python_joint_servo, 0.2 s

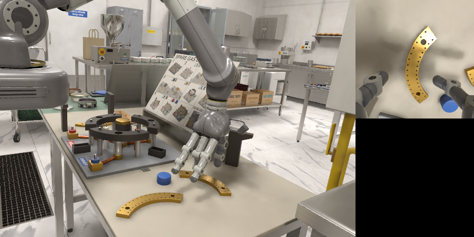R joints -18 55 -39 108 41 45 91, 546 -129 53, -4 -1 -100, -92 -39 4, 82, tips 0 -62 176, 30 123 159, 0 44 173, -30 125 157. Torso joints 843. Base. Camera 66 -740 405, 49 83 -27, 87 -49 8
arm.servo_j([-0.306, 0.965, -0.684, 1.888, 0.716, 0.793, 1.582])
arm.gripper.move(0.082)
arm.move_thumb(0.000, -0.062, 0.176)
arm.move_index(0.030, 0.123, 0.159)
arm.move_middle(0.000, 0.044, 0.173)
arm.move_ring(-0.030, 0.125, 0.157)
torso.move(0.843)
base.move(0.000, 0.000, 0.000)

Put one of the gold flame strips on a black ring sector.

arm.gripper.move(0.062)
arm.move_thumb(0.000, -0.052, 0.176)
arm.move_index(0.030, 0.124, 0.157)
arm.move_middle(0.000, 0.032, 0.160)
